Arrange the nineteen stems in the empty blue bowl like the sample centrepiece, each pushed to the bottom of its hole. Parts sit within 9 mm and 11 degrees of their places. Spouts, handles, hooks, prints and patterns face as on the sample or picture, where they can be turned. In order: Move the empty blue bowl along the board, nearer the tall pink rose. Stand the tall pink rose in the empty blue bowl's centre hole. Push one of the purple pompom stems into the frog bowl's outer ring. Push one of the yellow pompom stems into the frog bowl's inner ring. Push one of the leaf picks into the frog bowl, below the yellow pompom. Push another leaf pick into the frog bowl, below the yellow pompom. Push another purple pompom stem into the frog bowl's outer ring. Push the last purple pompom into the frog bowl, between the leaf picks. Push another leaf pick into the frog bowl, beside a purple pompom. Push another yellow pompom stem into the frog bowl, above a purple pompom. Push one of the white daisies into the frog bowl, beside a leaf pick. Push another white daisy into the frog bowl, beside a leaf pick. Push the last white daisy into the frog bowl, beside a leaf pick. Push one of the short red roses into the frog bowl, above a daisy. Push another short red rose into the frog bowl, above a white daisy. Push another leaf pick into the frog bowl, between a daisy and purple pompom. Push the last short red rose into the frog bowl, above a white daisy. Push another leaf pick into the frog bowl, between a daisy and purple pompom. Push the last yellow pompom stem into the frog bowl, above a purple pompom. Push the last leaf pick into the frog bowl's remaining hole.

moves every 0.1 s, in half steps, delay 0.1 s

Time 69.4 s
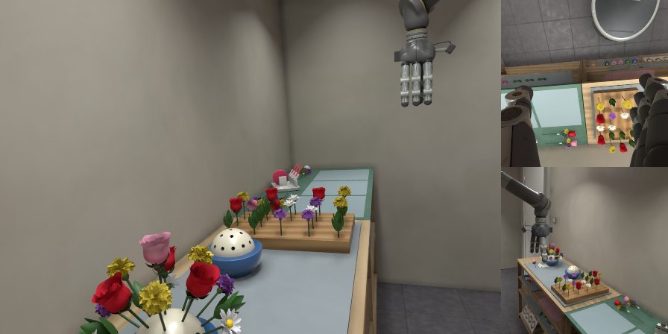C509 R631502529500600500453500412152t500408676i530590678m500590678r470590678e667400443

hold
B500500506
B500500521
R498500499 B500500538
B500500545
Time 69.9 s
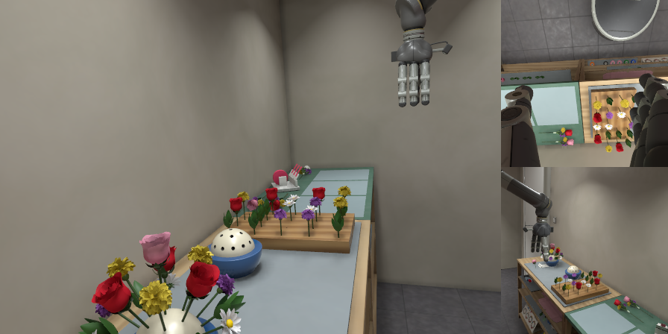C509 R623502526500600500458500409152t500408676i530590678m500590678r470590678e665400443

B500500539
B500500522
B505500506
R502500501 B518500499
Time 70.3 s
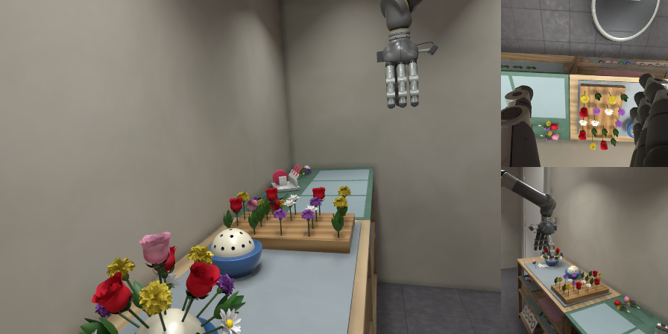C509 R614502522500600500465500406152t500408676i530590678m500590678r470590678e662400442

B533500499
B545500499
B551500500
B549500500
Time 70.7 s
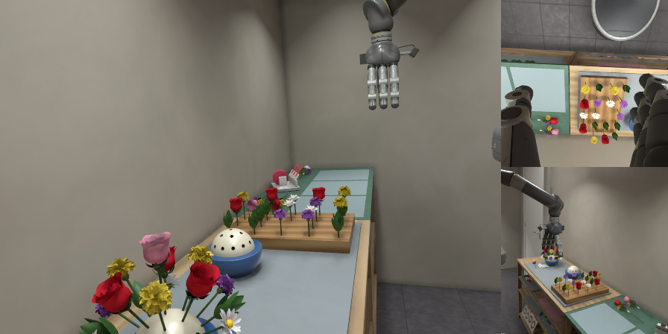C509 R597502529500600500465500406152t500408676i530590678m500590678r470590678e645400448

B541500500
B528500500
hold
hold
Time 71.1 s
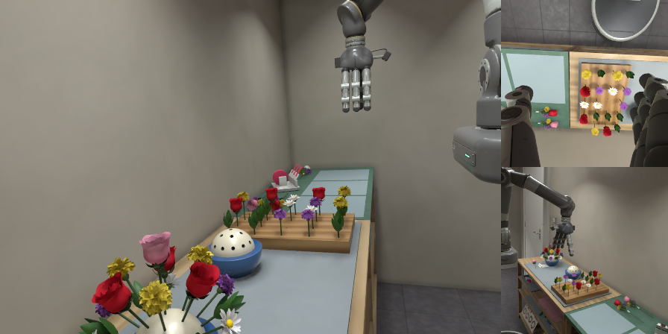C509 R584502533501600500465500406152t500408676i530590678m500590678r470590678e633400453

hold
hold
hold
hold
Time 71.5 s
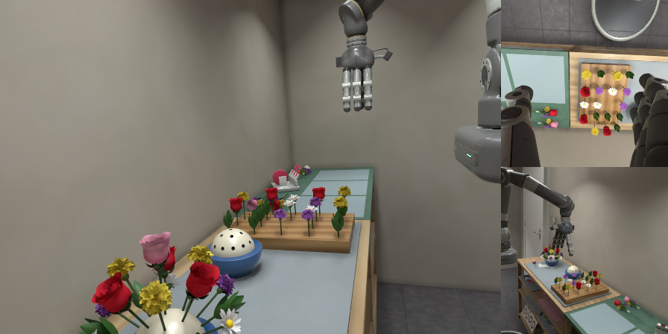C509 R585502533500600500465500406152t500408676i530590678m500590678r470590678e633400453

hold
hold
hold
hold
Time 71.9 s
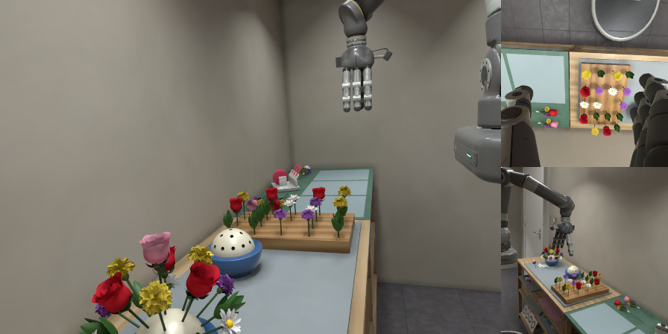C509 R585502533500600500465500406152t500408676i530590678m500590678r470590678e633400453

hold
Rt500495498i500505498m500505498r500505498
Rt500486491i500514492m500514492r500514492
Rt500477484i500520488m500520488r500520488
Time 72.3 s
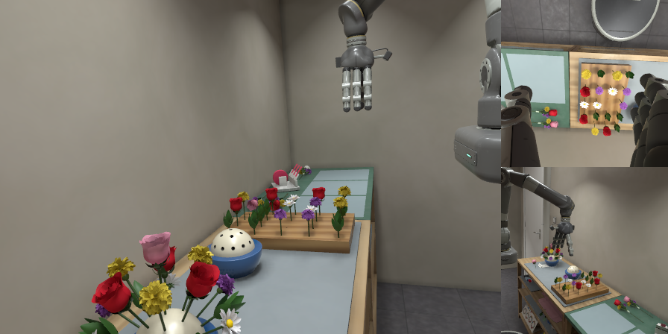C509 R585502533500600500465500406152t500403674i530595676m500595676r470595676e633400453

Rt500477482i500519488m500519488r500519488
Rt500482486i500517488m500517488r500517488
Rt500491492
hold
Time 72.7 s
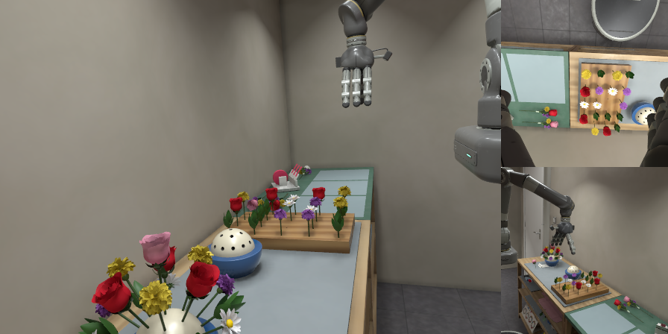C509 R585502533500600500465500406152t500381657i530617662m500617662r470617662e633400453

Ri500502498m500502498r500502498
R496500498t500507506i500495502m500495502r500495502
R481498489500506500500t500514511i500487508m500487508r500487508
R462500477500512500500t500514511i500487508m500487508r500487508
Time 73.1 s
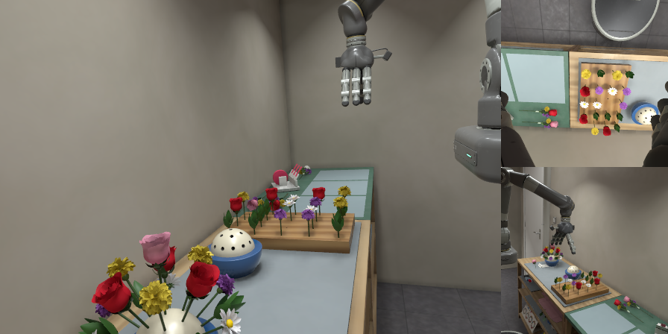C509 R584502532500600500463500407152t500386661i530613663m500613663r470613663e633400453

R433516462500520500500t500508506i500489508m500489508r500489508
R409536449500528500500t500504503i500495504m500495504r500495504
R398548445500534500500t500504503i500496503m500496503r500496503
R397552442500540500500t500505503i500498501m500498501r500498501
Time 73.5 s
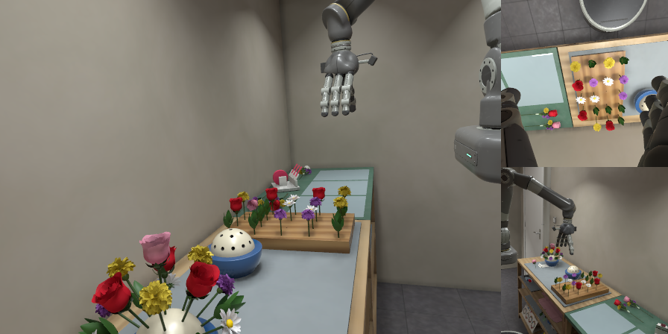C509 R565508522501600500445500416152t500394667i530603670m500603670r470603670e628401456

R397556440499542502500t500502501i500498501m500498501r500498501
R397558440501544503500t500504502i500497502m500497502r500497502
R397560442501546503500t500509505i500494503m500494503r500494503
R397560442499548502500t500515507i500492504m500492504r500492504
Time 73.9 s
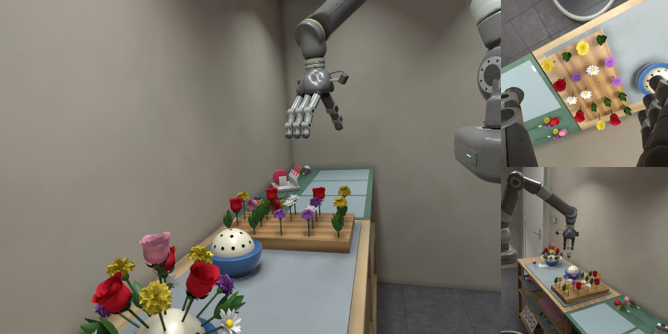C509 R543521509501600500420501440152t500399670i530600672m500600672r470600672e617406464

R398562445499548502500t500497499i500501500m500501500r500501500e432534540
R399564445501548503500i500505498m500505498r500505498e427538534
R399564445501548503500
R400564444501548503500
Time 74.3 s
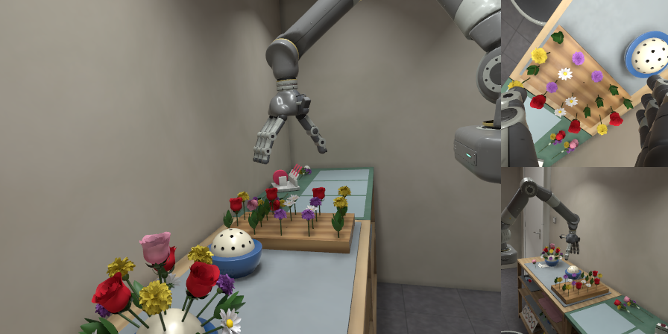C509 R520535496501600500404501474152t500398670i530601672m500601672r470601672e600414472

R400566444501548503500
R401568446501546503500
R401570446501542503500
R403570447501540503500
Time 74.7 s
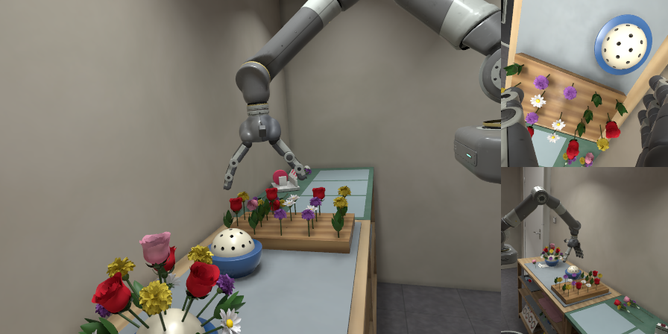C509 R498550484501600500400501509152t500397670i530601672m500601672r470601672e579426471

R409572449501536503500
R417572455501532503500
R437560468501524503500
R462546481501514503500e467542496
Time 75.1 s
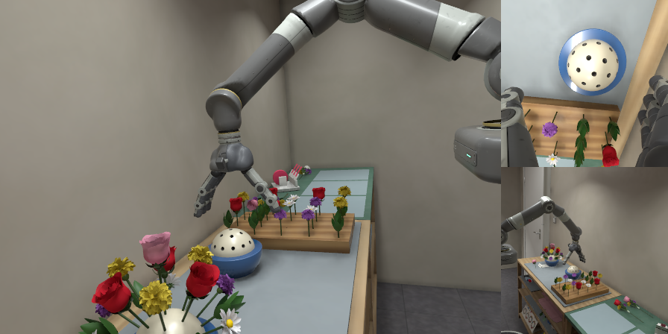C509 R480566474501600500405501533152t500397670i530601672m500601672r470601672e561441467

R485524495501506503500e487522505
R497506503e498504504
R499498502499500502500e502498501
hold
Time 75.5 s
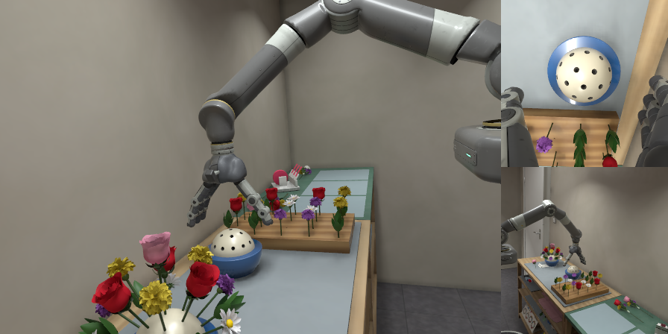C509 R478569473500600500406500535152t500397670i530601672m500601672r470601672e559444467

hold
hold
hold
R500518496
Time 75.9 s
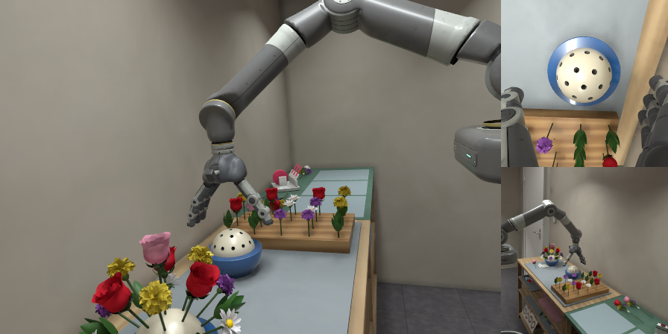C509 R478569473500600500406500535152t500397670i530601672m500601672r470601672e559444467

R500536491
R499546493
R500546496
R499546497
